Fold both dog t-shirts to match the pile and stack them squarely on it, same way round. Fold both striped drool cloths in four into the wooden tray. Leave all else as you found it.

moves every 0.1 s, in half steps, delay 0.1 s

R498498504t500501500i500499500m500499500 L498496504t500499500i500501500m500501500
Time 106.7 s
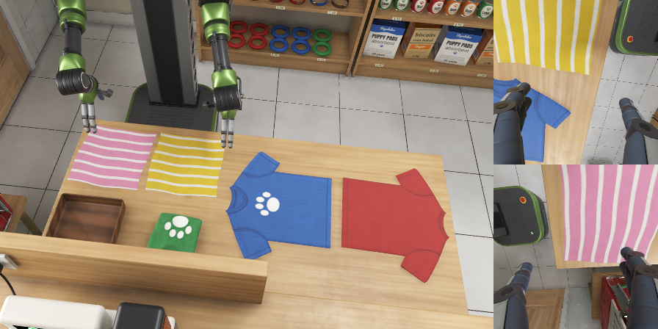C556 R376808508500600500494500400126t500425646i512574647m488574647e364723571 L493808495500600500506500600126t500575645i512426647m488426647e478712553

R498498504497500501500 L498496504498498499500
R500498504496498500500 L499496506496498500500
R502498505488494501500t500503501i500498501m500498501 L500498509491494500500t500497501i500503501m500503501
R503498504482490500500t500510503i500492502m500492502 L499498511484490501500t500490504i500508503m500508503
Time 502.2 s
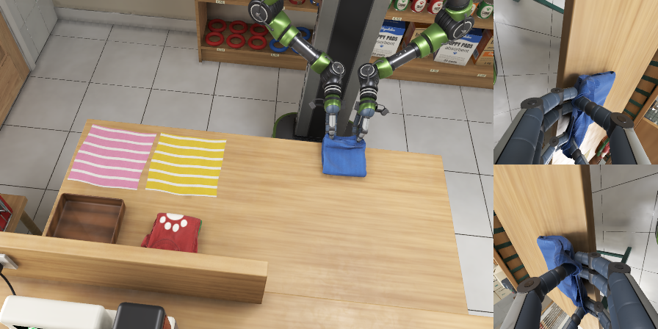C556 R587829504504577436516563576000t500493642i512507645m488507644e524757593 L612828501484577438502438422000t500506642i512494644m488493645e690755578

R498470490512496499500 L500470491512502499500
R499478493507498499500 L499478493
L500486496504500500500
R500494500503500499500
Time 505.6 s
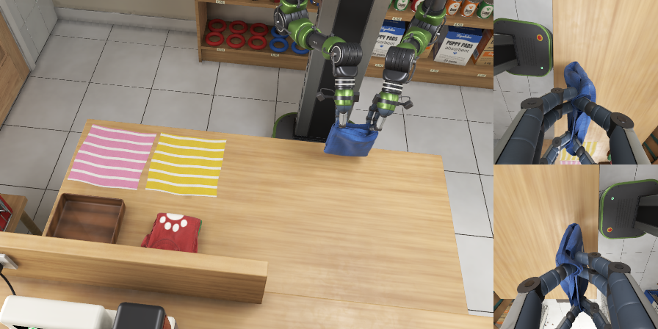C556 R586788486513599492511506599000t500493642i512507645m488506645e547762582 L611788484486599496491494401000t500506642i512493644m488493645e663761573

R500458496519498499500 L498460495519504499500
R500464496516498499500 L500466496517504498500
R499474497512498499500 L499474497
R500482500509500500500 L501480498508502497500
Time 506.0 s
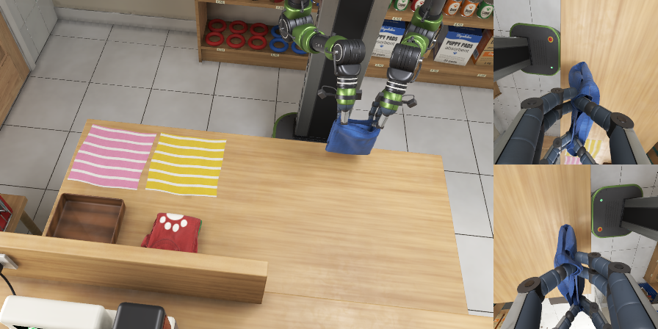C556 R586781485514599503509496599000t500494642i512507645m488506645e551762573 L611781483486599506489505401000t500506642i512493644m488493645e658762565

hold
R499494502
hold
hold
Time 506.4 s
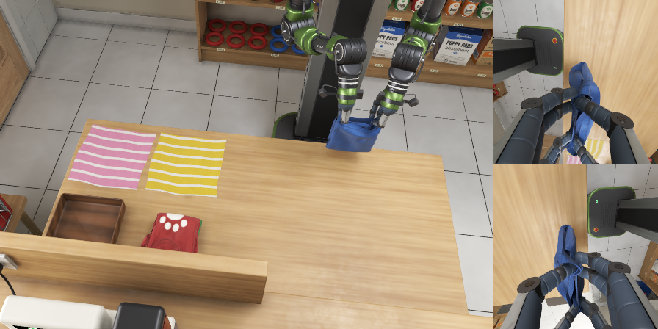C556 R586779485514599507509492599000t500494642i512507645m488506645e552761570 L611779482487599510488509401000t500506642i512493644m488493645e657762562

hold
hold
hold
hold
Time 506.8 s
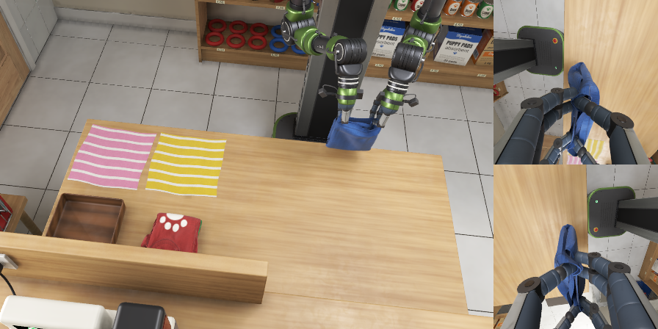C556 R586779485514599507509492599000t500494642i512507645m488506645e552761570 L611779482488599510488509401000t500506642i512493644m488493645e657762562

hold
hold
hold
hold
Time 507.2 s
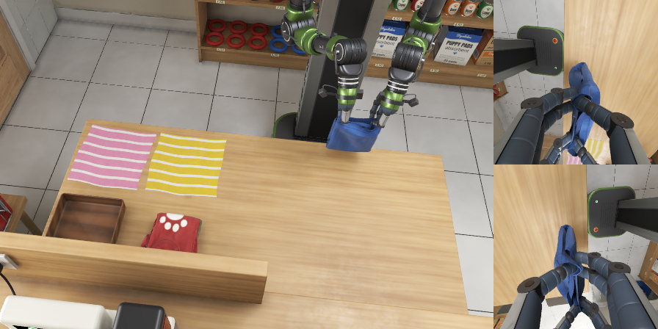C556 R586779485514599507509492599000t500494642i512507645m488506645e552761570 L611779482487599510488509401000t500506642i512493644m488493645e657762562

hold
hold
hold
hold
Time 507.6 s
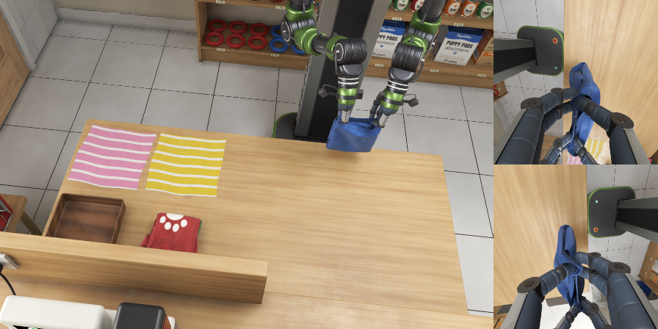C556 R586779485514599507509492599000t500494642i512507645m488506645e552761570 L611779482487599510488509401000t500506642i512493644m488493645e657762562

B501499500
B503495500
B507489499
B512481499
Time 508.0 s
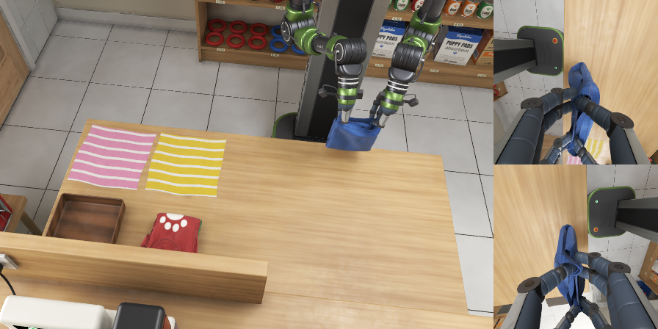C556 R586779484514599507510492599000t500494642i512507645m488506645e551761570 L611779482487599510488509401000t500506642i512493644m488493645e656762561

B517474498
B521468498
B525463497
B529458497
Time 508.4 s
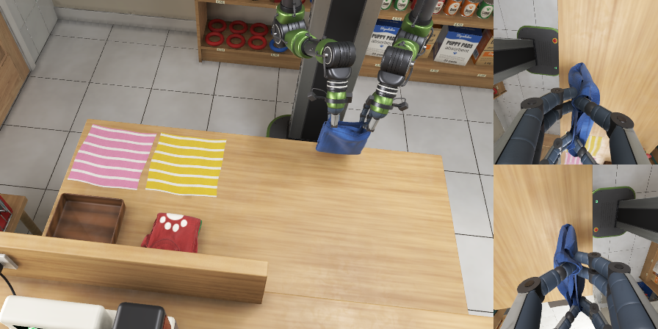C556 R575779479514599507510492599000t500494642i512507645m488506645e541761565 L600779477487599510488508401000t500506642i512493644m488493645e645762556

B532453496
B534448496
B536444496
L496498503500500500500 B538441496
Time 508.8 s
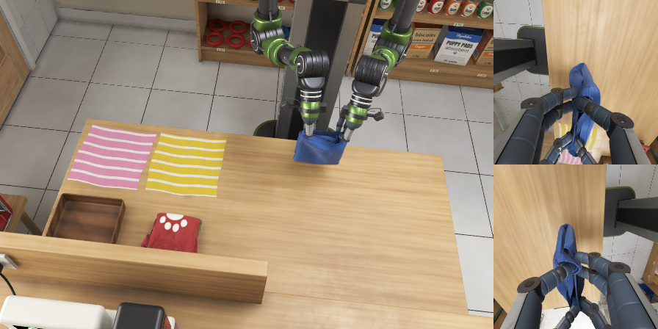C556 R554779469514599507511492599000t500494642i512507645m488506645e521761555 L579779466487599510487509401000t500506642i512493644m488493645e625762545

B540439496
B542438496
B542437495
B542436495
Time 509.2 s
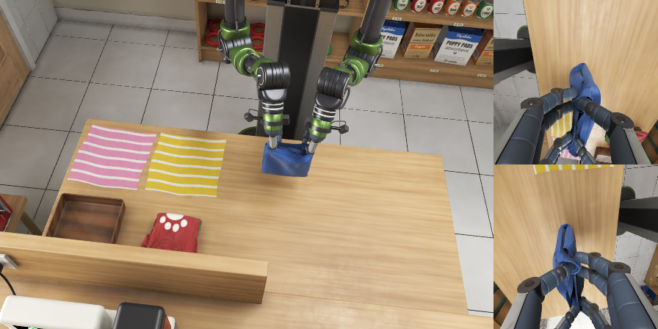C556 R526779457514599506512492599000t500494642i512507645m488506645e494761543 L551779453488599510486509401000t500506642i512493644m488493645e598762532

R501498503 B541436495
B541438496
B540440496
B538443496
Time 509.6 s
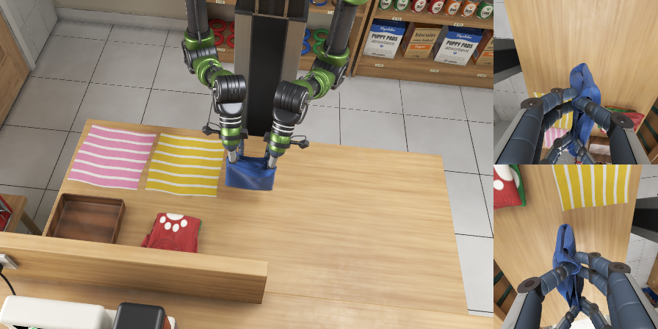C556 R496779444514599506513492599000t500494642i512507645m488506645e466761530 L521779440488599511484509402000t500506642i512493644m488493645e570762518

B535446496
B533450496
B530455497
B527460497
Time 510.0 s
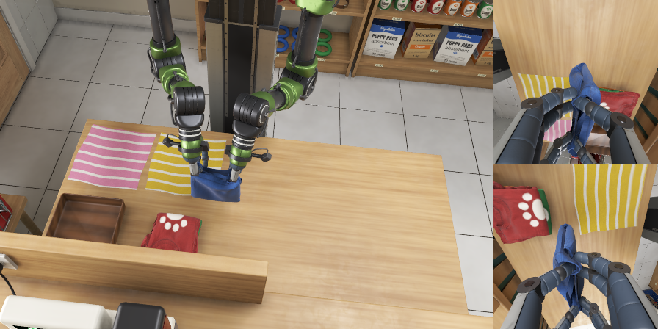C556 R470779433514599506515492599000t500494642i512507645m488506645e441761520 L496779429488599511483509402000t500506642i512493644m488493645e545762506

R504498502500500500500 B523466498
B519471498
B514478498
B510485499
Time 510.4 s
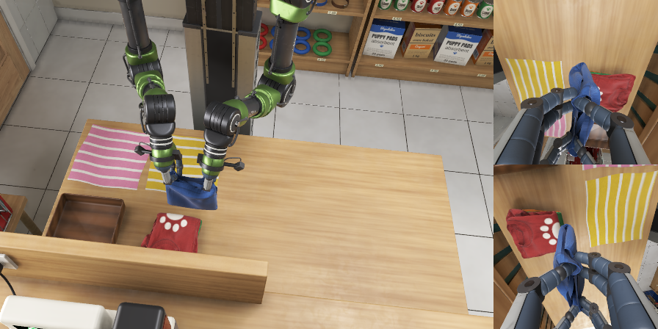C556 R454779425515599506515492598000t500494642i512507645m488506645e425761513 L479779421488599511483509402000t500506642i512493644m488493645e529762498

B506492499
hold
hold
hold
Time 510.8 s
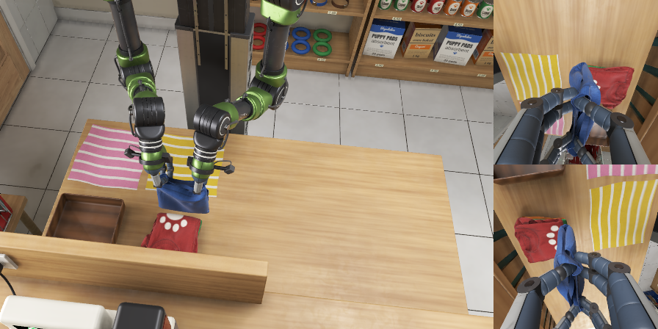C556 R449779423515599506516492598000t500494642i512507645m488506645e420761511 L474779419488599511482509402000t500506642i512493644m488493645e524762496

hold
hold
R497500501
hold
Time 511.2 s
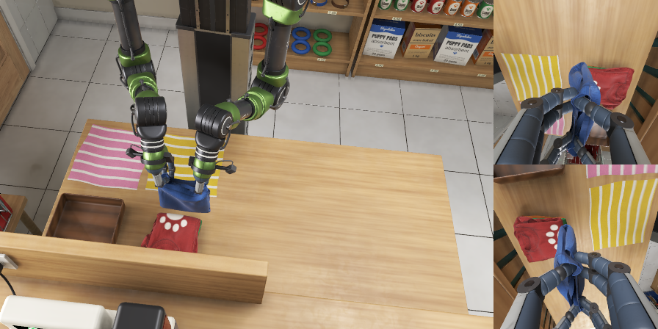C556 R449779424514599506516492598000t500494642i512507645m488506645e420761511 L474779420488599511482509402000t500506642i512493644m488493645e524762496

hold
L501498503
hold
hold
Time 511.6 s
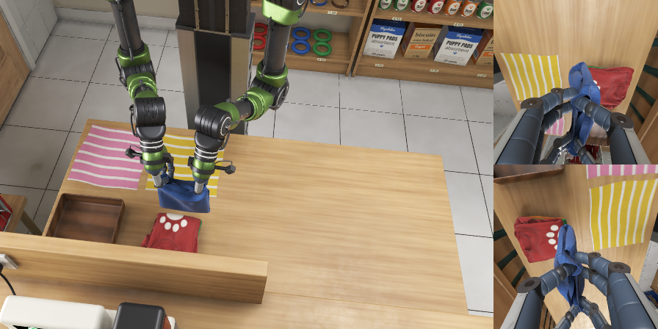C556 R449779424515599506516492598000t500494642i512507645m488506645e420761511 L474779419488599511482509402000t500506642i512493644m488493645e524762496

hold
R499502502 L499502502
R498504504 L498504504
R497508505503502499500 L496508503503502499500
R495512506505502498500 L495512504505504498500
R493518505507502499500 L494518503507504499500
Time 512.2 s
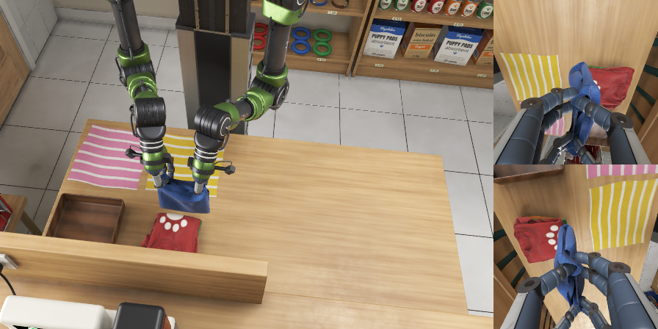C556 R449779424515599506516491598000t500494642i512507645m488506645e420761511 L474779420488599511482509402000t500506642i512493644m488493645e524762496

R492522507507502499500 L492522503507504499500
R492526507508502497500 L489524503507504499500
R491526509508502497500 L489524503508506497500
R489526508510502498500 L488524505510506498500
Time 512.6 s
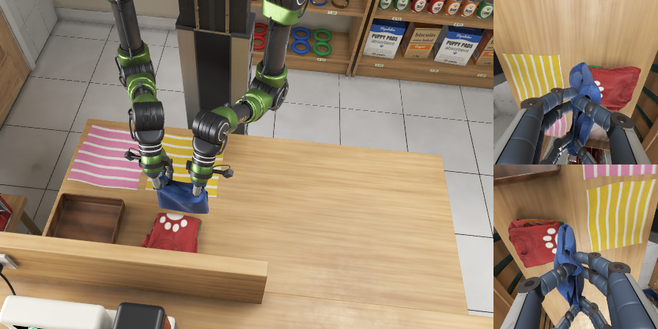C556 R448783424515598510517487598000t500494642i512507645m488506645e420761512 L473783420489598515480513403000t500506642i512493644m488493645e524762495

R490524506510502498500 L491524504510504498500
R491522504510500498500 L492522503510504498500
R492518503508500497500 L493520501508502497500
R492514498507500499500 L492514498507502499500
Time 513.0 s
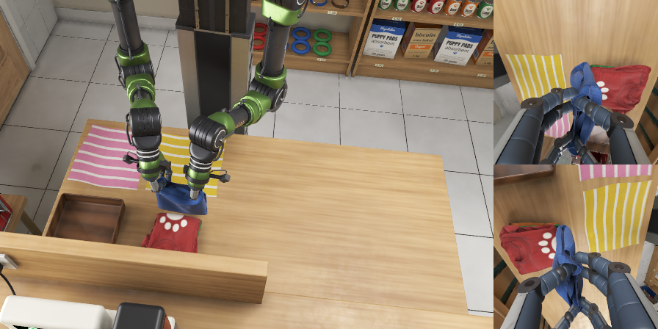C556 R446786425517597515517482597000t500494642i512507645m488506645e420761512 L471786420490597521478518404000t500506642i512493644m488493645e523761494

R492510494507500499500 L493510492507502499500
R493508483507500499500 L493508483507502499500
R494506477 L495506475
R494506468505498498500 L494506468505500498500
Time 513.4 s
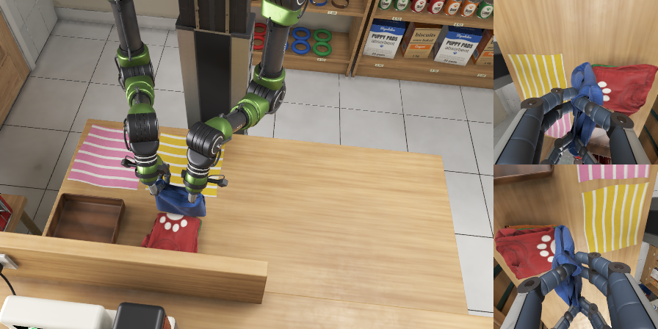C556 R445789424517597519517478596000t500494642i512507645m488506645e420761509 L470788419491597525477522405000t500506642i512493644m488493645e521761491

R493506462505498498500 L493504462505500498500
R492506460505498498500 L494506461505500498500
R492506460505500498500 L494506461505502498500
R494510461505500498500 L494510461505502498500
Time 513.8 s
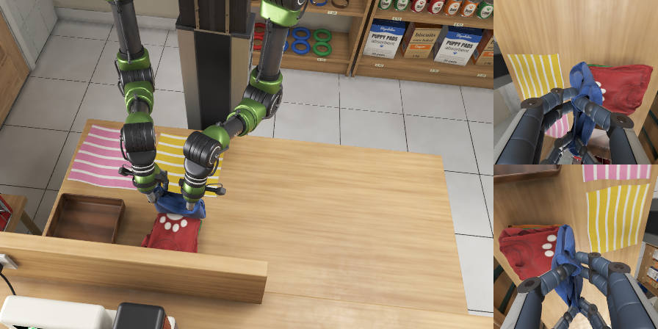C556 R444790419518596522516475595000t500494642i512507645m488506645e421760503 L469790414492596528477525406000t500506642i512493644m488493645e518760485

R494512461505500498500 L494514461505502498500
R492520460507500499500 L492520460507500499500
R492524460 L492524460507500499500
R492528460505498498500 L492526460
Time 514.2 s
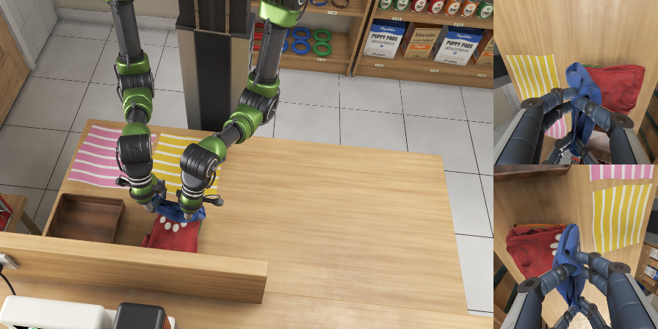C556 R443792412519595526516471595000t500494642i512507645m488507645e421759497 L468792407493595531476529407000t500506642i512493644m488493645e515759479

R492528460505498498500 L492528460505500498500
R493528462 L493528462
R493526467504500500500 L493526467505502498500
R495520475 L495522475
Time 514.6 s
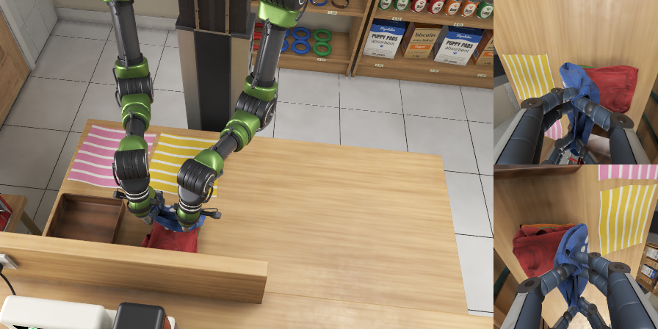C556 R442796406519594529515468594000t500494642i512507645m488507645e422757490 L467796401494594535476532408000t500506642i512493644m488493645e513757473

R496514482503500499500 L496514482
R498508490 L498508490
hold
hold
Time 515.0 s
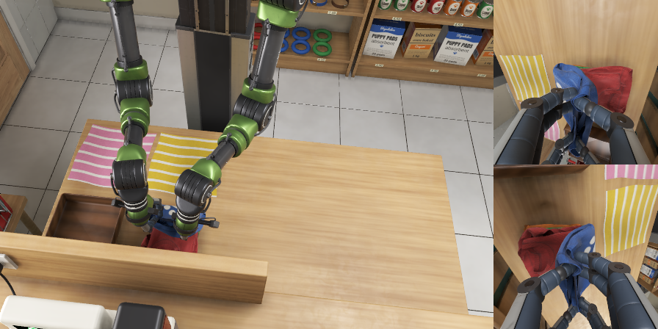C556 R441799402519593531515466593000t500494642i512507645m488507645e422756486 L466799397495593536476534409000t500506642i512493644m488493645e511755470

hold
hold
R498500499 L500500500
R497504496 L500504496
R498508490502500501500 L498508490502500501500
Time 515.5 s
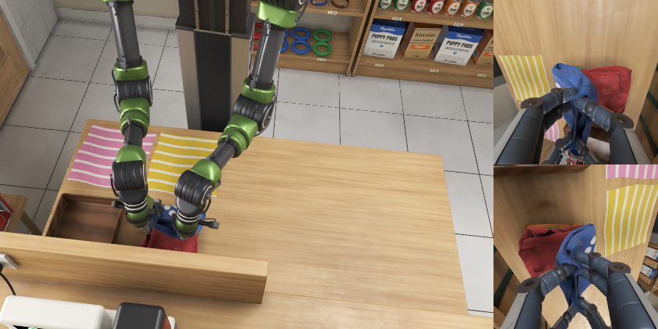C556 R441800402519593531515466593000t500494642i512507645m488507645e422756486 L466799397495593536476534409000t500506642i512493644m488493645e511755469

R497512485 L499512486503500499500
R497516480503498499500 L497516480
R494518477503498499500 L496520478503498499500
R495522475503498499500 L495522475503498499500
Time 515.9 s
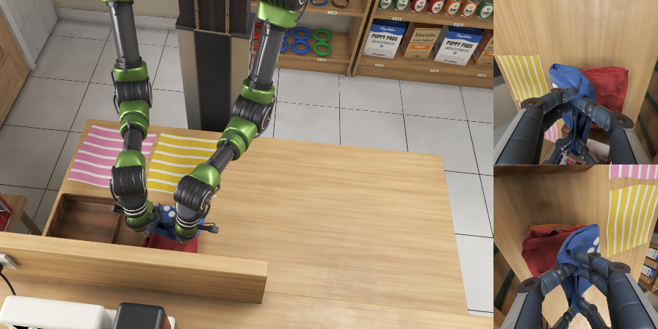C556 R441802399519593532514465593000t500494642i512507645m488507645e422755484 L465802394495593537476535410000t500506642i512493644m488493645e511754467

R495524475503500499500 L495522475
R494522477503500499500 L496524478503500499500
R495522479 L497522480
R496522482 L496522482
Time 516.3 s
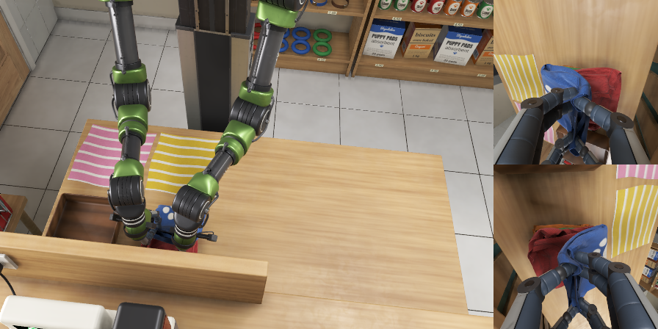C556 R440805395520592534514463592000t500494642i512507645m488507645e422753480 L465805390495592539476537410000t500506642i512493644m488493645e509753463

R497522485500498500500 L497522485
R499524486 L496522486
R499524486 L498524487500498500500
R499524486 L498526487
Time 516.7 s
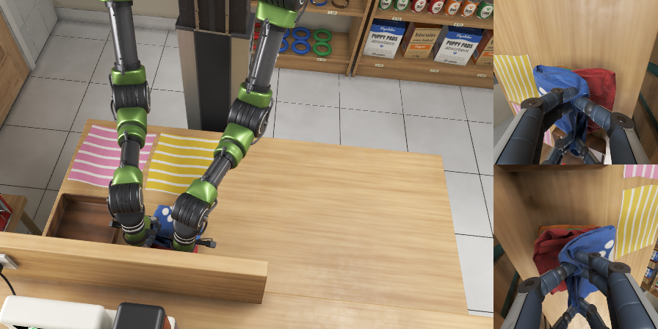C556 R439809393519592534513463592000t500494642i512507645m488507645e422752477 L464809388495592539476537410000t500506642i512493644m488493645e508751460

R498524487 L499526488
R497522489 L498522490
R496520491 L499520493
R497516494 L498514495
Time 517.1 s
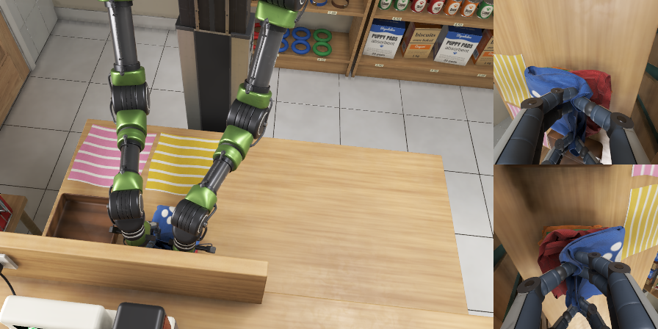C556 R439813390519592534513463592000t500494642i512507645m488507645e422750474 L464813386495592540477537410000t500506642i512493644m488493645e507750458

R498510495 L500512496
hold
R500502500
hold
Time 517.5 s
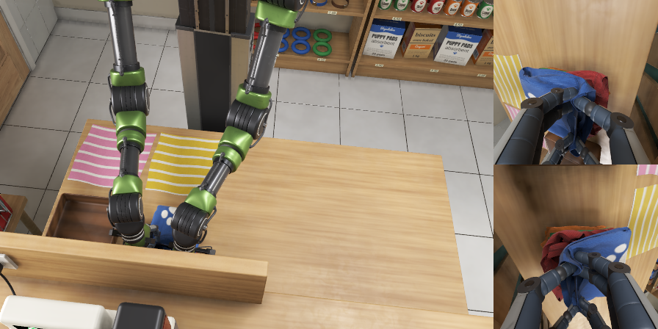C556 R439815389519592534513463592000t500494642i512507645m488507645e422750473 L464815385495592540477537410000t500506642i512493644m488493645e507749457

hold
hold
hold
R501498503
L501496503
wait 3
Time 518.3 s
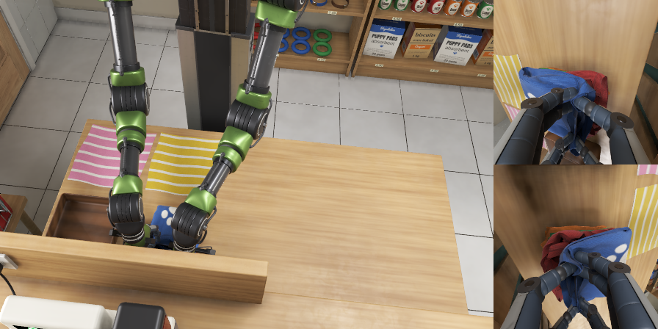C556 R439815389519592534513463592000t500494642i512507645m488507645e422750473 L464815385495592539477537410000t500506642i512493644m488493645e507749457

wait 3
R499500502 L500500500
R500502500497500501500 L500504500497500501500
R499506497 L499506497
R498508495495500502500 L498508495495498502500
R498508495495500502500 L498508495495498502500
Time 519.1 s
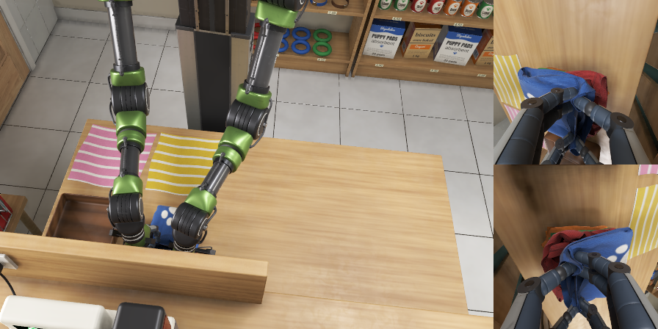C556 R439815389519592533513464592000t500494642i512507645m488507645e422750473 L463815384494592539477537410000t500506642i512493644m488493645e507749457

R498506495 L498506495
R499504497 L499504497496500500500
hold
L502500501
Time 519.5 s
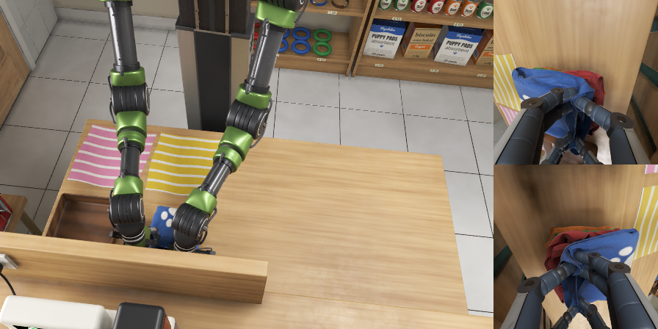C556 R438817388519593531513466593000t500494642i512507645m488507645e422750473 L463817383494593537478534409000t500506642i512493644m488493645e507749457

hold
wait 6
R499498502498500499500
R499500502496500500500t500512495i500489495m500489495 L500498500497500501500t500488494i500510496m500511495
R500500500495500502500t500509496i500491496m500491496 L500498500495500502500t500490496i500509497m500509496
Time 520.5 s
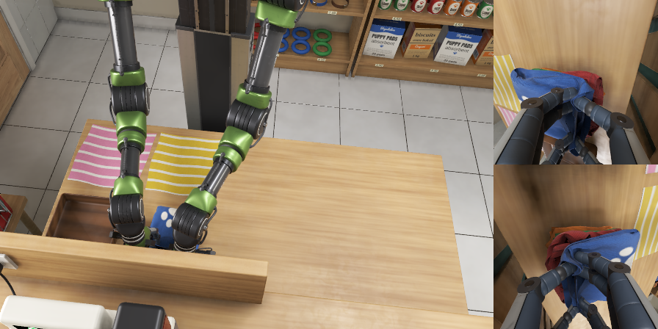C556 R438817388519593531513466593000t500494642i512507645m488507645e422750473 L463817383494593536477534409000t500506642i512493644m488493645e507749458

R500500500492502503500t500508497i500492497m500492497 L498500499492498503500t500491496i500508497m500508496
R499500497490502502500t500505499i500495498m500495498 L499500497490498502500t500495498i500505498m500505498
R499500497487502502500t500496501i500502500m500503500 L499500497487498502500t500504501i500497500m500498500
R498500495485502503500t500490503i500508501m500508501 L500500496486498501500t500510503i500491501m500492501
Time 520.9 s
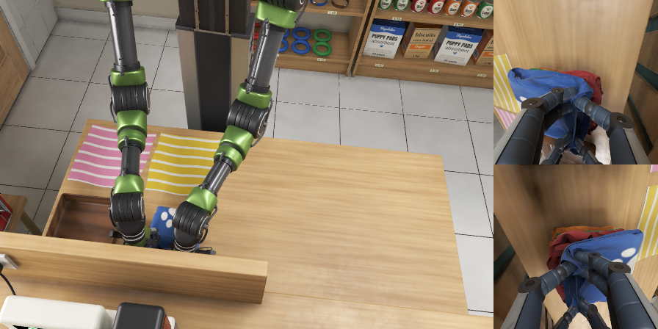C556 R438817387518594528514470594000t500494643i512508646m488507645e422751475 L463817383493594533478531407000t500506642i512493645m488492645e508750459

R498500495485502503500i500507501 L498500495485498503500t500510503i500491502m500492501
R498500495483502502500t500488502i500510501m500511501 L498500495482498504500t500512502i500489501m500489501
R499498493482502504500t500494501i500505501m500505501 L498498495482498504500t500506501i500494501m500495501
R498498495480502503500t500492500i500508500m500508500 L499498493482498504500t500507500i500493500m500493500
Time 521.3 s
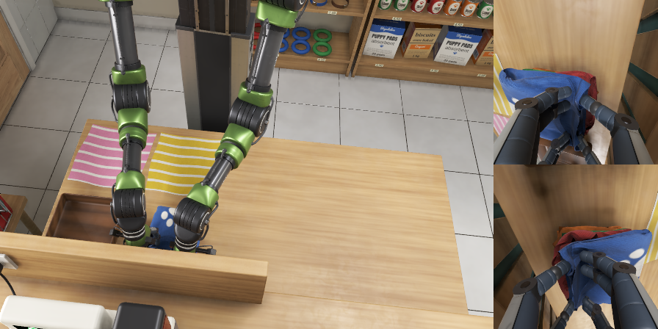C556 R438817386517596520515477596015t500483645i512515647m488515646e422752478 L463817381491596525478523405016t500517645i512484646m488484646e509752462

R499498493480502503500t500497500i500504500m500504500 L499498493482498504500i500496500m500496500
R499498493480502503500t500494500i500507500m500507500 L499498493482498504500t500507500i500493500m500493500
R498498495482504504500t500497500i500504500m500504500 L498498495482496504500t500504500i500496500m500496500
R498498495482504504500t500494500i500506500m500506500 L498498495482496504500t500506500i500494500m500494500
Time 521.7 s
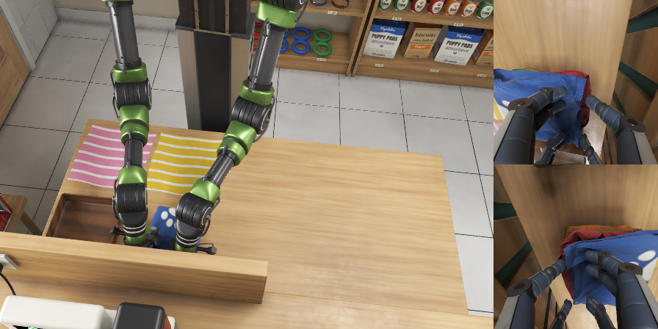C556 R438817385516598510517487598029t500477646i512522647m488522647e422754482 L463817380489598516479513403030t500524645i512477646m488477647e510754466

R498498495485504503500t500497500i500503500m500503500 L500498496483498502500
R499498497487502502500t500495500i500505500m500505500 L500498496486498501500t500505500i500495500m500495500
R500496496487502502500 L500498496487498502500i500496500m500496500
Rt500497500i500504500m500504500
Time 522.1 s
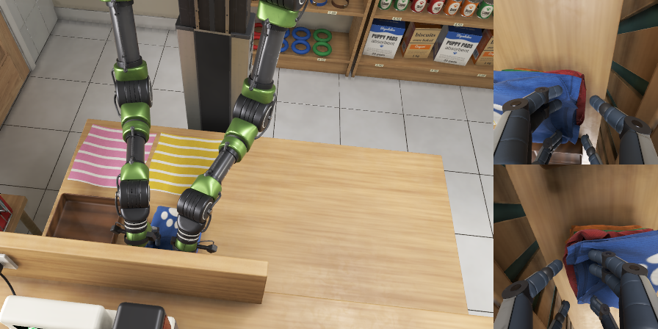C556 R437817383514599502519496598039t500471646i512527647m488527647e422756486 L462817379487599507480504402041t500530645i512472647m488472647e511755469

R498498499493500501500t500498500i500502500m500502500
L502498501497500501500
R499500502
hold
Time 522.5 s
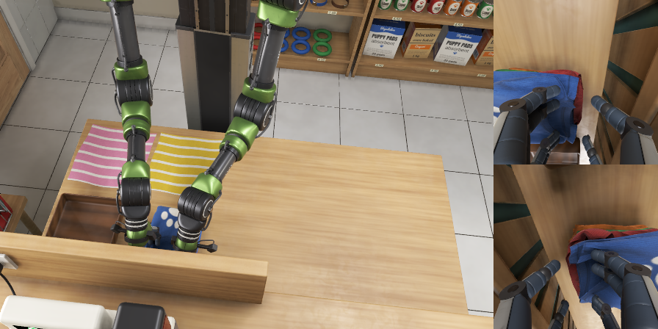C556 R437817383513599497519500598045t500468646i512531647m488531647e422756487 L462817378486599503481501402046t500532645i512469647m488469647e512756471

hold
hold
R501492503 L499492502
R501484503 L499486502498500499500i500501500m500501500
R501472503 L500474504497500501500
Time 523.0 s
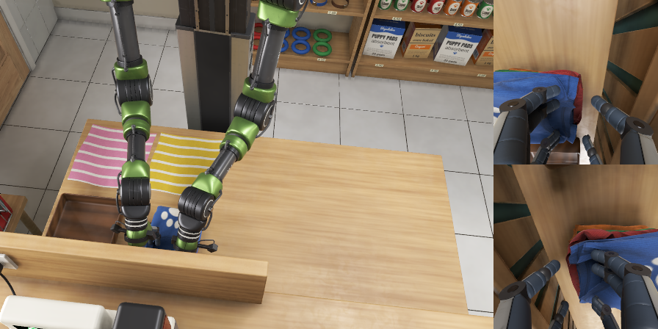C556 R437817383513599497519500598046t500468646i512531647m488531647e422756488 L463817378486599503481500402046t500532645i512469647m488469647e512756471

R501464503497500501500t500501500i500499500m500499500 L500464504t500499500
R500458504 L502458505497500501500
R501456507 L502456505
R501458514497502501500t500501500m500499500 L504456514497500501500t500496499i500503499m500503499
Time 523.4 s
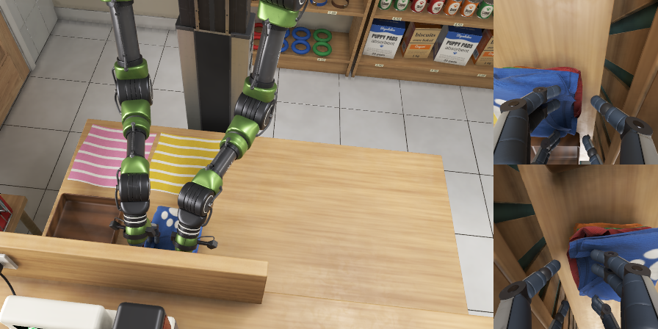C556 R437812383513599496519501598044t500469646i512530647m488530647e422757488 L462812378486599502481499402044t500531645i512470647m488470647e512756472

R503460524i500499500 L507458522t500499500i500501500m500501500
R504460540497502501500t500505499i500496499m500496499 L511460540496498500500t500496499i500503499m500503499
R504458556496500503500t500503500i500497500m500497500 L517460554t500499501i500502501m500502501
R505458573495500502500t500506499i500495499m500495499 L522458570496498500500t500495499i500504500m500504500
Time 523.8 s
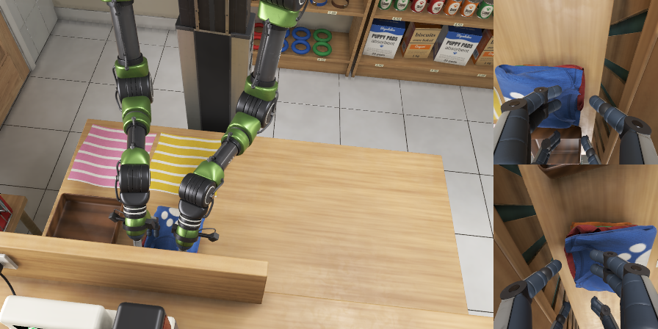C556 R437806386513599495520503598040t500471645i512528646m488528646e422758491 L464805381486599500481497402039t500528645i512472646m488472646e514757475

R507458585t500501500i500499500m500499500 L525458581496500500500t500499501i500502501m500502501
R507460590496500500500 L529460587t500495499i500504499m500504499
R506464591 L529464587497500501500t500501500i500501500m500501500
R507468585497500501500i500499500m500499500 L527468582497500501500t500501500
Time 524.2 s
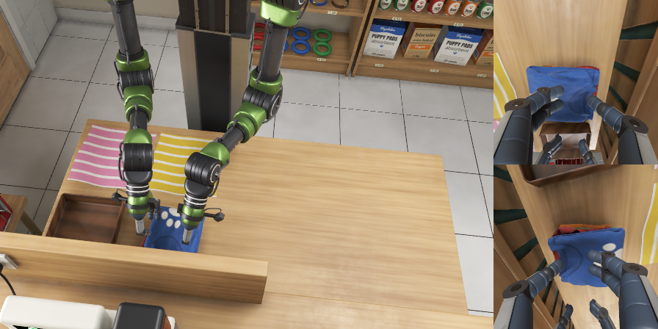C556 R438799399512599492520506598035t500474645i512526646m488526646e420760503 L467799393486599497482495402032t500525645i512475646m488475646e519760485

R506472578 L524472574497500501500
R506478562 L518478559
R503484547498500499500 L515484544
R501490528
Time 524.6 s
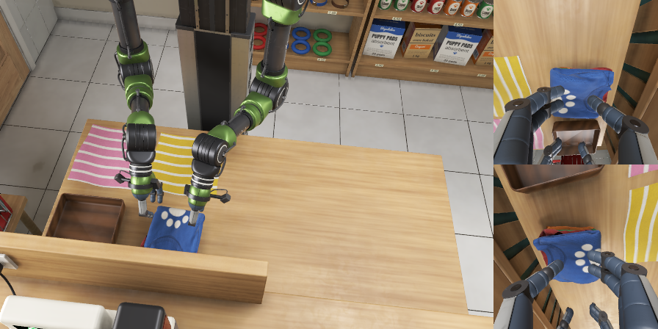C556 R439795410512599491520507598035t500473645i512525646m488525646e419762514 L471795404485599496482493402034t500526645i512475646m488475646e524762495

L504496514
hold
hold
hold
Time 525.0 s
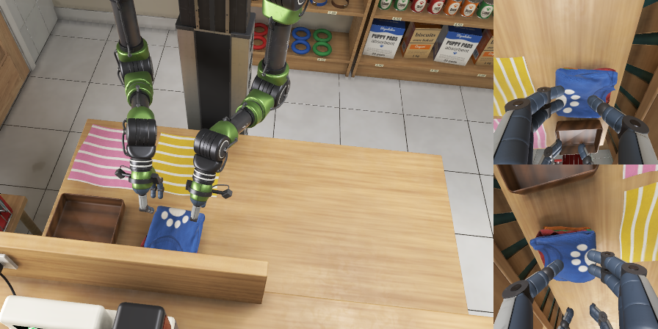C556 R439795412512599490520507598035t500473645i512525646m488525646e418762517 L472795406485599496482493402034t500526645i512475646m488475646e525762498

B497499501
B487495503
B473489506
B459483509
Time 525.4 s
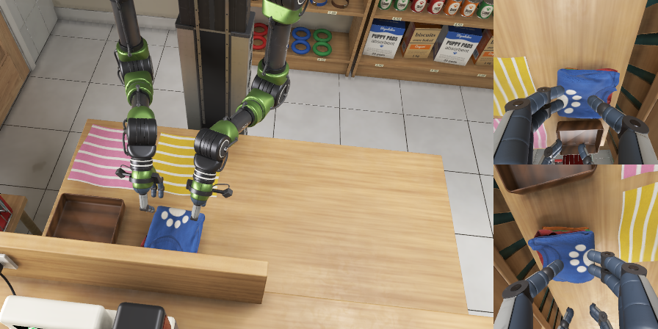C556 R439795414512599491519507598035t500473645i512525646m488525646e418762519 L472795408485599497482494402034t500526645i512475646m488475646e525762500

L497492514 B449479512
B443477513
B443476514
B446477513
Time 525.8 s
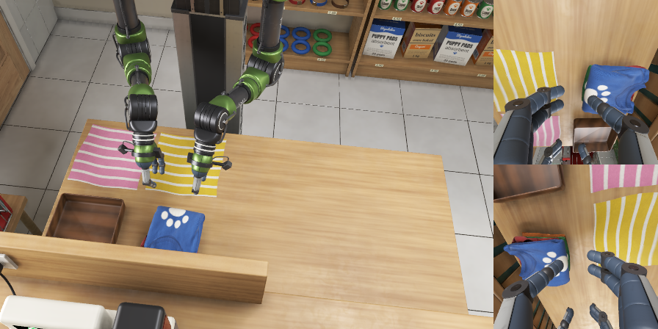C556 R438794437513599490516508598035t500473645i512525646m488525646e413762538 L471794432486599495485493401034t500526645i512475646m488475646e522762522

B454480511
B464486508
B478491506
hold
